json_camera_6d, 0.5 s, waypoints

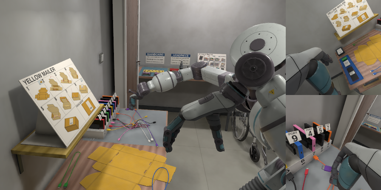R -103 119 1821, -28 93 25, -22 -31 92, 0, tips 25 49 134, 28 65 136, 9 56 78. L 146 140 626, -2 94 35, 100 5 -6, 119, tips 21 14 152, 30 -130 154, 6 -130 154. Base. Camera 825, 2 -94 -35
{"right": {"position": [-0.103, 0.119, 1.821], "rotation": [-0.934, -0.210, -0.289, -0.215, -0.315, 0.924], "gripper": 0.000, "thumb": [0.025, 0.049, 0.134], "index": [0.028, 0.065, 0.136], "middle": [0.009, 0.056, 0.078]}, "left": {"position": [0.146, 0.140, 0.626], "rotation": [0.076, -0.343, 0.936, 0.997, 0.045, -0.064], "gripper": 0.119, "thumb": [0.021, 0.014, 0.152], "index": [0.030, -0.130, 0.154], "middle": [0.006, -0.130, 0.154]}, "base": [0.000, 0.000, 0.000]}

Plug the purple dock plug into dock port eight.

{"right": {"position": [-0.150, 0.135, 1.914], "rotation": [-0.950, -0.309, -0.047, 0.060, -0.325, 0.944], "gripper": 0.000, "thumb": [0.029, 0.074, 0.117], "index": [0.034, 0.041, 0.118], "middle": [0.009, 0.056, 0.077]}, "left": {"position": [0.146, 0.141, 0.626], "rotation": [0.076, -0.343, 0.936, 0.997, 0.044, -0.065], "gripper": 0.119, "thumb": [0.021, 0.014, 0.152], "index": [0.030, -0.130, 0.154], "middle": [0.006, -0.130, 0.154]}, "base": [0.000, 0.000, 0.001]}
